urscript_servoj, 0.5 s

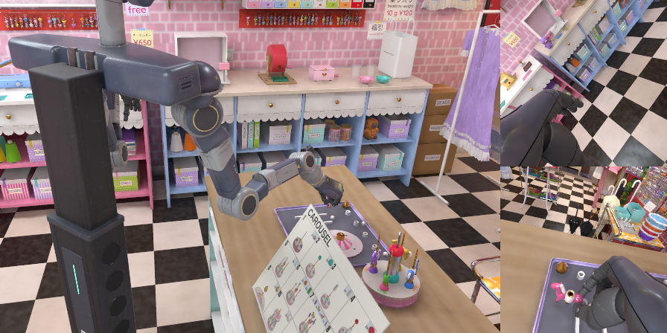R joints 29 26 -20 66 -14 -55 67, 600 -386 60, 30 15 -94, 44 -90 0, 1, tips 15 36 124, 16 60 125, 6 44 68, -10 40 60, -21 39 54. L joints 21 27 11 122 1 -112 -9, 411 369 288, 0 0 -100, -92 -39 1, 96, tips 15 12 123, 21 -106 124, 4 -106 125, -13 -107 122, -28 -104 102. Torso joints 687. Base. Camera -703 -842 858, 77 47 -44, 53 -85 3
servoj([0.4974, 0.4496, -0.3457, 1.1523, -0.2509, -0.9602, 1.1719]) # right
rq_move(253) # right
set_thumb([0.015, 0.036, 0.124]) # right
set_index([0.016, 0.060, 0.125]) # right
set_middle([0.006, 0.044, 0.068]) # right
set_ring([-0.010, 0.040, 0.060]) # right
set_little([-0.021, 0.039, 0.054]) # right
servoj([0.3664, 0.4683, 0.1926, 2.1368, 0.0152, -1.9628, -0.1521]) # left
rq_move(0) # left
set_thumb([0.015, 0.012, 0.123]) # left
set_index([0.021, -0.106, 0.124]) # left
set_middle([0.004, -0.106, 0.125]) # left
set_ring([-0.013, -0.107, 0.122]) # left
set_little([-0.028, -0.104, 0.102]) # left
set_torso([0.687])
set_base([0.000, 0.000, 0.0000])

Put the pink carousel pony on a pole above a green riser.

servoj([0.4831, 0.3068, -0.2890, 1.4698, -0.4591, -1.2841, 1.4258]) # right
rq_move(254) # right
set_thumb([0.016, 0.044, 0.122]) # right
set_index([0.017, 0.051, 0.123]) # right
set_middle([0.007, 0.044, 0.063]) # right
set_ring([-0.010, 0.041, 0.057]) # right
set_little([-0.021, 0.040, 0.052]) # right
servoj([0.3660, 0.4685, 0.1922, 2.1354, 0.0147, -1.9618, -0.1516]) # left
set_base([0.000, 0.000, -0.0005])
